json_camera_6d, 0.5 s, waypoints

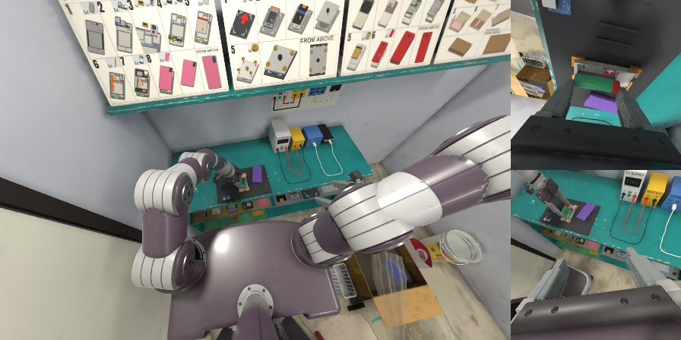R 278 85 656, -43 -7 90, 76 -58 31, 94. L -83 60 978, 39 41 82, -21 -83 51, 69. Base. Camera 931, 0 -52 -85
{"right": {"position": [0.278, 0.085, 0.656], "rotation": [-0.495, -0.815, -0.301, 0.755, -0.575, 0.314], "gripper": 0.094}, "left": {"position": [-0.083, 0.060, 0.978], "rotation": [-0.895, 0.376, 0.240, -0.212, -0.832, 0.512], "gripper": 0.069}, "base": [0.000, 0.000, 0.000]}

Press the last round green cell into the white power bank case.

{"right": {"position": [0.278, 0.085, 0.656], "rotation": [-0.495, -0.815, -0.301, 0.755, -0.575, 0.314], "gripper": 0.094}, "left": {"position": [-0.084, 0.069, 0.992], "rotation": [-0.895, 0.377, 0.240, -0.213, -0.832, 0.512], "gripper": 0.060}, "base": [0.000, 0.000, 0.000]}
